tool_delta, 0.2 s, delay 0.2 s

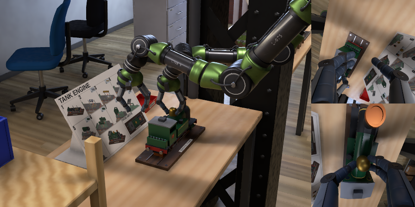R 55 751 1543, 14 99 -2, 97 -14 -22, 23, tips 0 -22 145, 12 18 146, -12 18 146. L -82 673 1414, 14 99 -1, -98 14 11, 38, tips 0 29 146, 12 -27 146, -12 -27 146. Base. Camera 1756, -1 42 91, 100 2 0

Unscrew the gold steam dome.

R502500500500488580508t500495500i500505500m500505500 L499500500500500500501t500500499i500500500m500500500 B500500500
